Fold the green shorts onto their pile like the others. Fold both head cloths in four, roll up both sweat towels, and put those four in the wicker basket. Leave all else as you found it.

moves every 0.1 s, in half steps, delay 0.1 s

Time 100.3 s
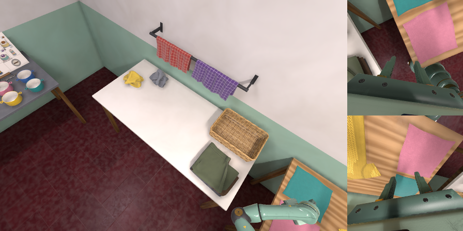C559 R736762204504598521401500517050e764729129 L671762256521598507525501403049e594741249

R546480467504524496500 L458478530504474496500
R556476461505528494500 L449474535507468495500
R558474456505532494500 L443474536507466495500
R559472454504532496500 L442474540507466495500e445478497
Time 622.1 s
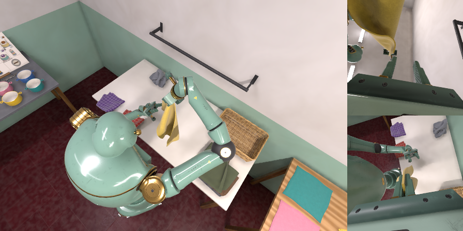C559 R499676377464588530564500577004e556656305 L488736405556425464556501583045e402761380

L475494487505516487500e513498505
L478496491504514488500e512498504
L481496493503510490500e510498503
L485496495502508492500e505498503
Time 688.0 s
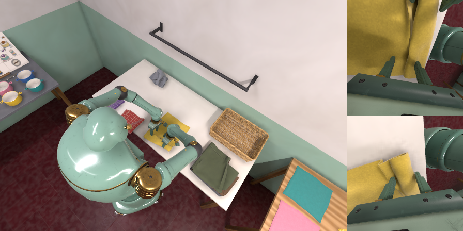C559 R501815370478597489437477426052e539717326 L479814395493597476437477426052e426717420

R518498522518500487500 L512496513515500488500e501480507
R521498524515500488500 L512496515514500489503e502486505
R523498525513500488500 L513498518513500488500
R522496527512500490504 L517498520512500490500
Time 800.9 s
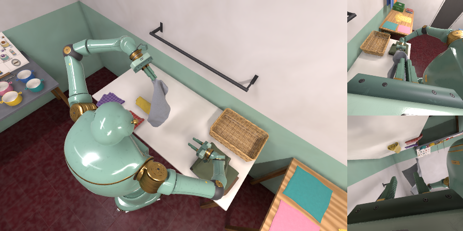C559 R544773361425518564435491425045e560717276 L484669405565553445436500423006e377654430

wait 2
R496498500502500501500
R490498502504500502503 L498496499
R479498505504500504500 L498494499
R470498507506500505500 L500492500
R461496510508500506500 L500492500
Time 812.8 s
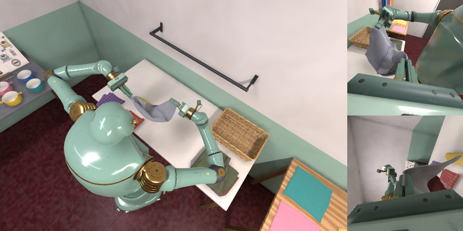C559 R507705399423507563533589531003e563708293 L448701400569541441435500424006e339688417

R497462492523494471500 L494538504
R496460489523496471500 L494536504
R495462488522496473500 L493536505500500500500
R495464488522496473500 L493538505498500499500
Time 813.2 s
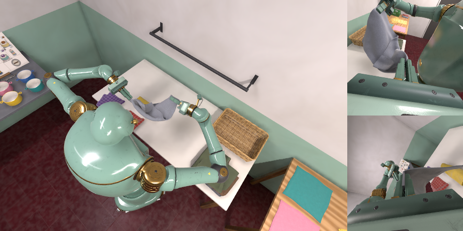C559 R506696397423512562550573547003e565703293 L447710401570540441436500423006e337691415

R495464488525496472500e505466498 L494540504
R494462486525494472500e505470494 L496540503
R494464486523494471500 L496540503498500499500
R493464487523496471500 L496540503
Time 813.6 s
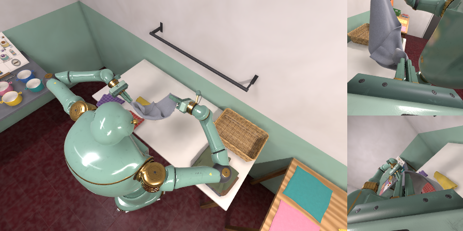C559 R505689394423516562560554559003e565698292 L446718401571539441436500423006e337692414

R491466487522496473500 L499540502501500498500
R491466487522494475500 L499540502501500498500
R491468487522494475500 L502542505498500499500
R489468486521494477500 L505542507498500499500
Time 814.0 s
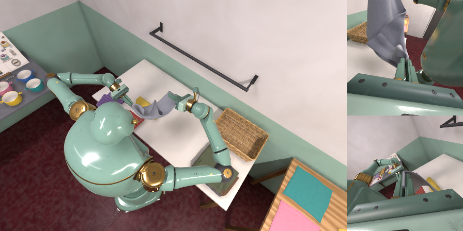C559 R503681391425522563566526570003e566691292 L446728402571537440435500424006e339691416

R487470482520492479500 L508542511498498499500
R485472481519492480500 L508540511498498499500
R486476484515494483500 L508534511
R488482487512496486500 L506528510501500498500
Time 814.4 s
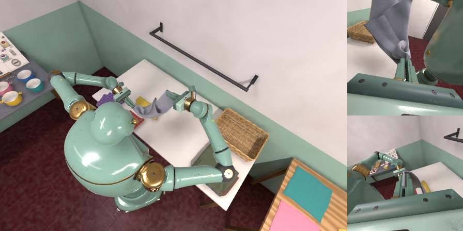C559 R500675388426525562565507575003e566688291 L448737405572535440436500423006e343690420

R493488492509496491500 L505520507
R496492496505498494500 L504510502
R497496496 L502504501
hold
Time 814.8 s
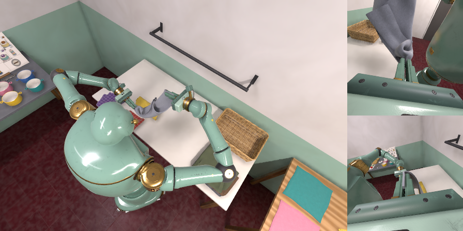C559 R499673387426526562564500577003e566687291 L449740406572535440435501424006e345690422

hold
R500498500
hold
hold
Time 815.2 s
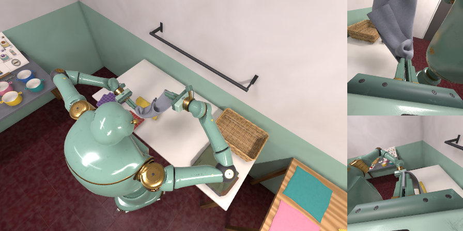C559 R499673386426526562564500577003e566686291 L449740406572535440436501424006e345690422

hold
hold
hold
hold
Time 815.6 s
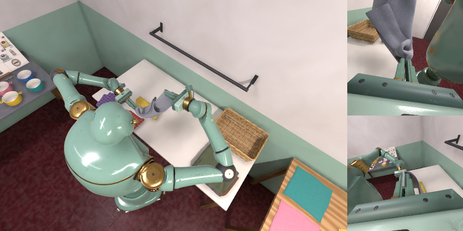C559 R499673386426526562564500577003e566686291 L449740406572535440436501424006e345690422

hold
hold
hold
hold
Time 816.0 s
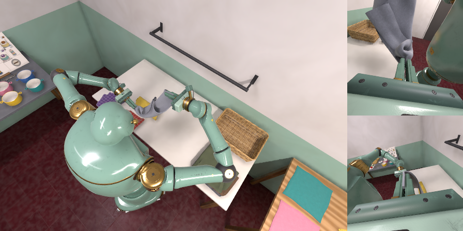C559 R499673386426526562564500577003e566686291 L449740406572535440436501424006e345690422

L498500499498500499500
hold
hold
hold
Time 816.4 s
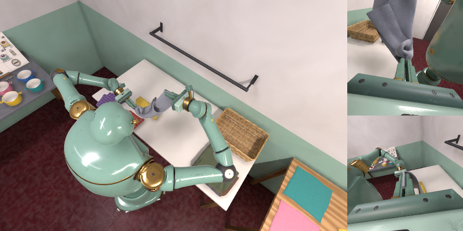C559 R499673386426526562564500577003e566686291 L449740406572534440436500423006e345690422

hold
hold
hold
hold
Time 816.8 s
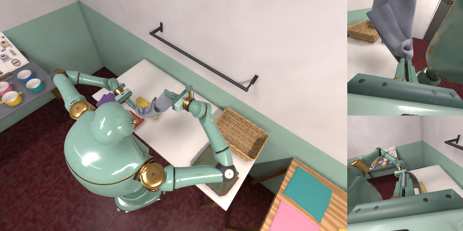C559 R499673386426526562564500577003e566686291 L449740406572534439436500424006e345690422

L500500500500500500509
hold
hold
hold
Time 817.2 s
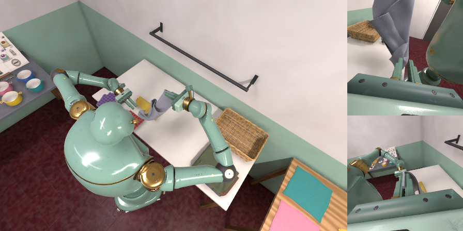C559 R499673386426526562564500577003e566686291 L449740406572534439436500424015e345690422

L501498498500500500515
hold
hold
hold
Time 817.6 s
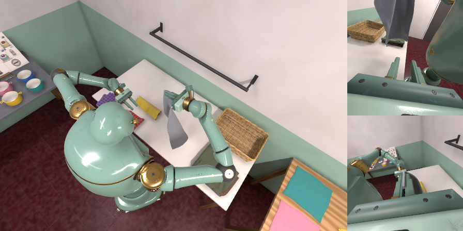C559 R499673386426526562564500577003e566686291 L449740406572534439436500424030e345690423

L497500501
L495504506
L490510515499500497505
L485518526496500496500
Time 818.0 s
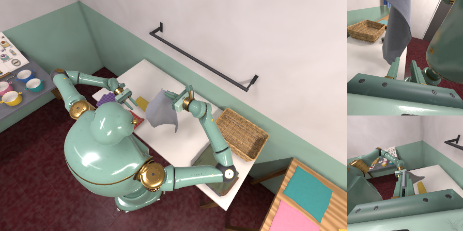C559 R499673386426526562564500577003e566686291 L448741407572533439436501424035e345690422

L480524535493500492504
L484526537493500492500e512514506
L489528535493500492504
L497528528490500488500
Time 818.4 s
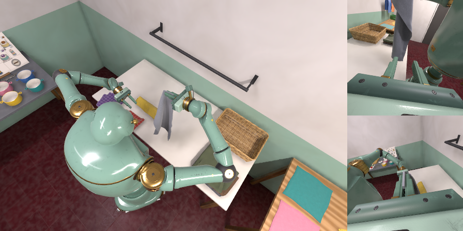C559 R499673386426526562564500577003e566686291 L444747415574525437435500424043e348693425

L505524525488498485503
L506524523488498485500
L507522522488500485503
L508520520488500485500
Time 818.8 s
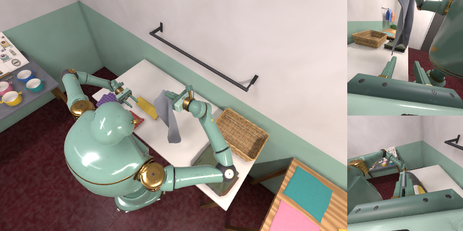C559 R499673386426526562564500576003e566686291 L446752421576510436435500424049e357698430

L508516515491498487500
L506510510493500492500
L502506505498500495500
L501502503508500488500
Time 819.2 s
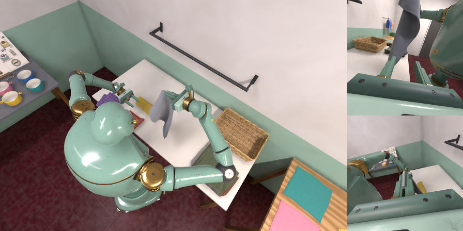C559 R499673386426526562564500577003e566686291 L447755423577501436436501423049e362702432

L501500498521500481500
L499500497540500469500
L498500499557500455500
L500500500569500443500
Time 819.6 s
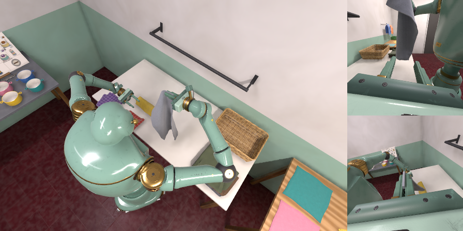C559 R499673386426526562564500577003e566686291 L447755423577500436440538429049e361703431

L500500500575500437500
L498498499577500436500
L498498499579500437500e495504497
L501500498578500434500
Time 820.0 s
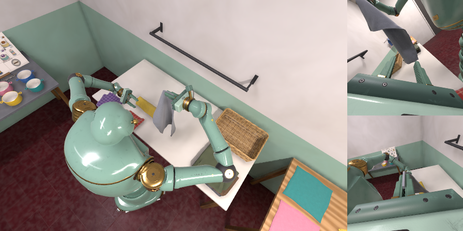C559 R499673386426526562564500577003e566686291 L447755423577500436468587462049e360705430

L501500498578500434500
L498500499577500436500
L498498499579500437500
L500498500580502435500e497504496
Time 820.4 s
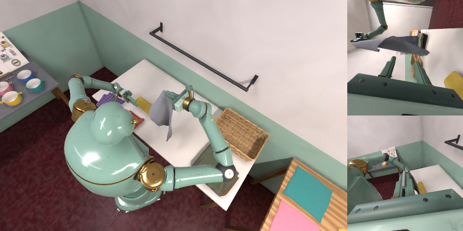C559 R499673386426526562564500577003e566686291 L447755423577500436523593528049e358707429

L500500500578502434500
L500500500578500434500
L499500497575500437500
L498498499566500444500
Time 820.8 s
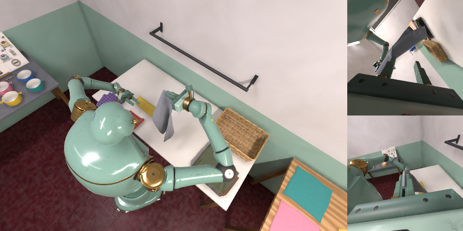C559 R499673386426526562564500577003e566686291 L447755423577500436558541570049e357709427

L500498500557500453500e500500500
L500500500539500468500
L500500500522500482500
L499500497511500492500
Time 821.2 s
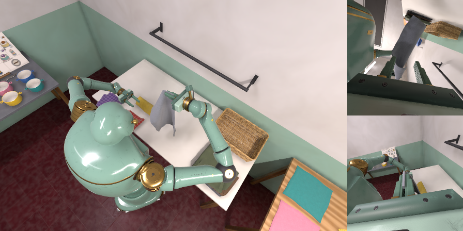C559 R499673386426526562564500577003e566686291 L447755424577500436564501577049e357710427

hold
L500498500
hold
hold
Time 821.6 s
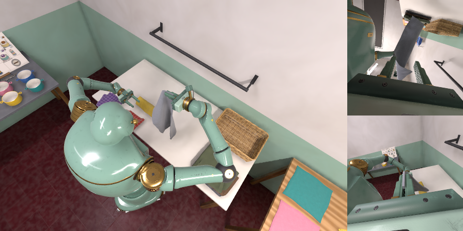C559 R499673386426526562564500577003e566686291 L447755423577500436564500577049e357709427

hold
hold
hold
hold
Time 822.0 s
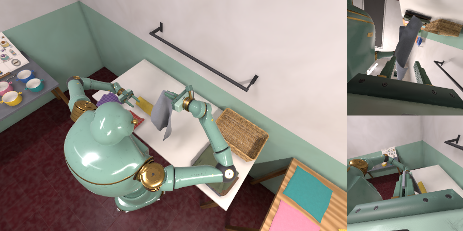C559 R499673386426526562564500577003e566686291 L447755423577500436564500577049e357709427

hold
hold
hold
hold
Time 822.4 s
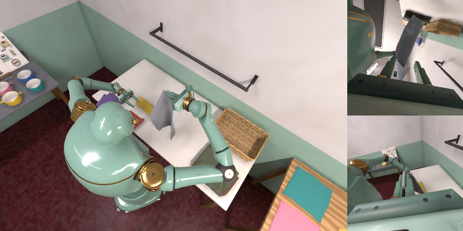C559 R499673386426526562564500577003e566686291 L447755423577500436564500577049e357709427

hold
hold
hold
hold
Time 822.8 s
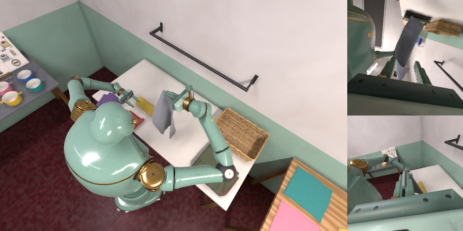C559 R499673386426526562564500577003e566686291 L447755423577500436564500577049e357709427

hold
hold
hold
hold
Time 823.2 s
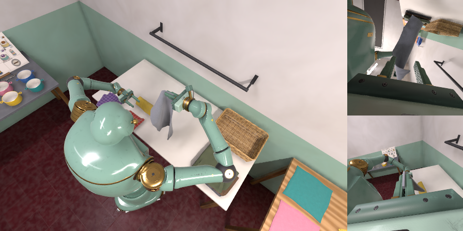C559 R499673386426526562564500577003e566686291 L447755423577500436564500577049e357709427

hold
hold
hold
hold
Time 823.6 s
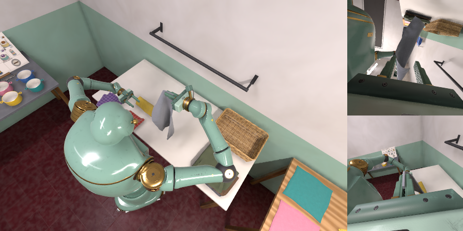C559 R499673386426526562564500577003e566686291 L447755423577500436564500577049e357709427

hold
hold
hold
hold
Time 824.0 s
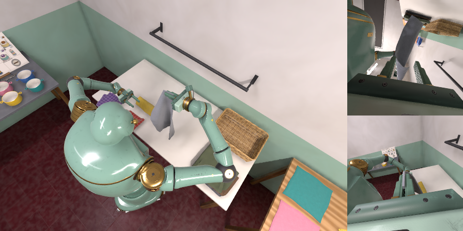C559 R499673386426526562564500577003e566686291 L447755423577500436564500577049e357709427

hold
hold
hold
hold
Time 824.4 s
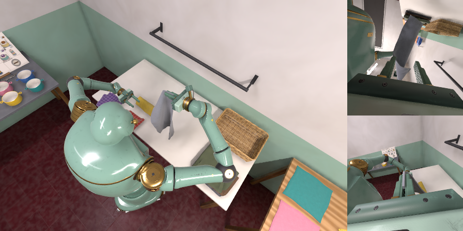C559 R499673386426526562564500577003e566686291 L447755423577500436564500577049e357709427

hold
hold
hold
hold
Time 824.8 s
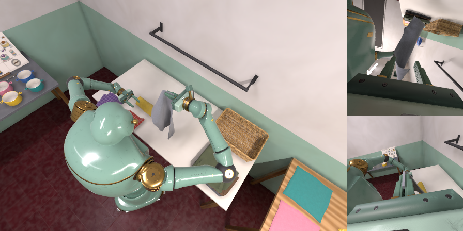C559 R499673386426526562564500577003e566686291 L447755423577500436564500577049e357709427

hold
hold
hold
hold
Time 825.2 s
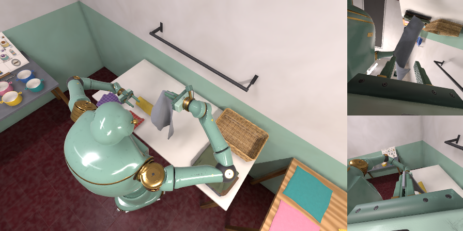C559 R499673386426526562564500577003e566686291 L447755423577500436564500577049e357709427

hold
hold
hold
hold
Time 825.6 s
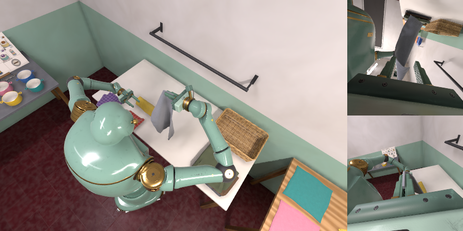C559 R499673386426526562564500577003e566686291 L447755423577500436564500577049e357709427

hold
hold
hold
hold
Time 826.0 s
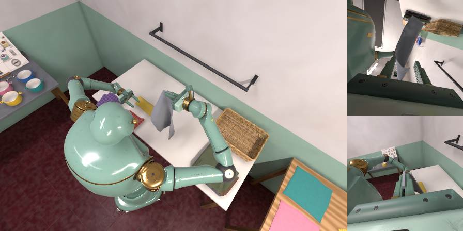C559 R499673386426526562564500577003e566686291 L447755423577500436564500577049e357709427

hold
hold
hold
hold
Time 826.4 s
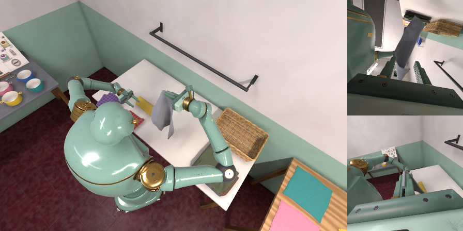C559 R499673386426526562564500577003e566686291 L447755423577500436564500577049e357709427

hold
hold
hold
L501500498498500499500
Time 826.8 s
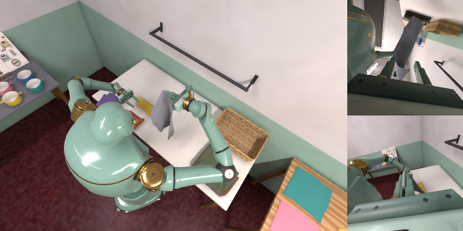C559 R499673386426526562564500577003e566686291 L447755423577500436564500577049e357709427

R498500499497500496500 L504498497497500496500
R497502501495500493500 L507496495495500493500
R499504502492500489500 L511496492492500489500
R497504501488500485500 L514496489489500486500
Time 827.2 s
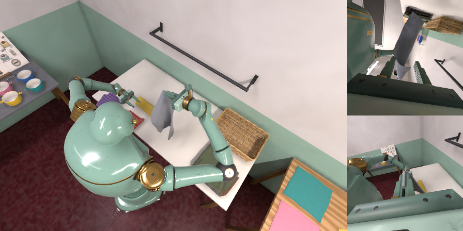C559 R499674387427532561564500577003e566684292 L449754422577494436564500577049e359712427

R497504501485500481500 L515494488486500484500
R497504501485500481500 L518494487484500483500
R496504500485500481500 L520494488485500481500
R497504501486500479500 L518494487485500481500
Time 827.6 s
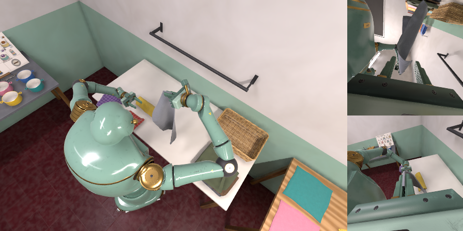C559 R498675387433548556564500577003e564675296 L453753420574477438564500577049e364718427

R497504501484500478500 L518494487485500481500
R497504501483500480500 L518494487485500481500e522540488
R497504501485502481500 L517494488485500481500e520546483
R497504501486502479500 L517494488484500483500e521546481
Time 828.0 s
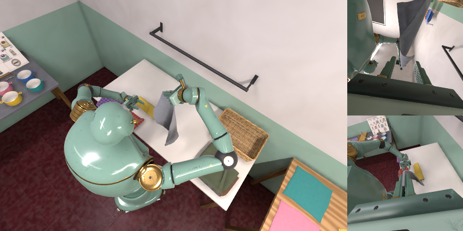C559 R498676388441564549564500576003e562667301 L457752417570459441564500576049e369727425

R497502501484500478500 L518494487484500483500e522544478
R497502501483500480500 L518494487485500481500e524546474
R498504499485500481500 L517496488485500481500e525546472
R498502499485500481500 L517496488485500481500e525544472
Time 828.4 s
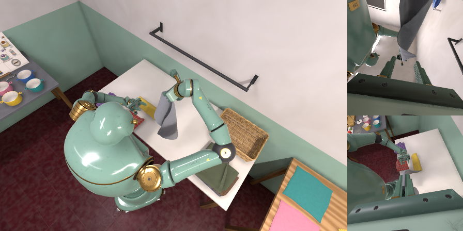C559 R497677388451576541564500576003e558660305 L460751415564445446565500576049e373735421

R498502499485500481500 L515494488486500484500e525540472
R498502499488500483500 L512496490488500485500e524532474
R498500499491500487500 L510496494490498488500e520526479
R500500500493500492500 L507496495493498492500e513518484
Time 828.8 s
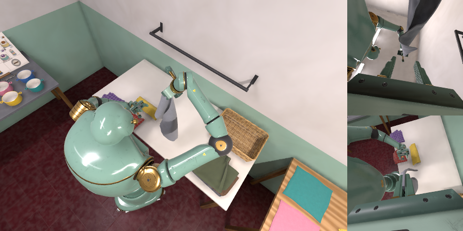C559 R497678388462587532564500577003e552652310 L464750413556431453564500577049e379745414

R500500500496500496500 L504498496496500496500e508512488
R498500499 Le504508493
R498500499501500498500
hold
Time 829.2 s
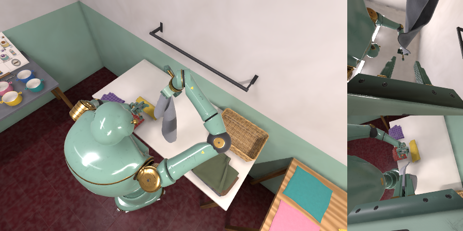C559 R497678388464588530564500577003e551650311 L464750412554429455564500577049e380747412

R500498500
hold
hold
hold
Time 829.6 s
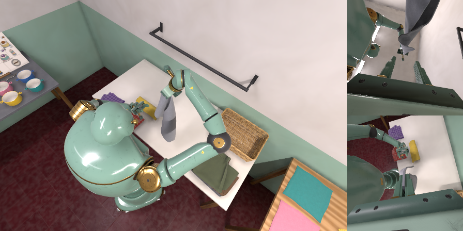C559 R497678388464588530564500577003e551650311 L464750412554429455564500577049e380747412

hold
hold
hold
hold
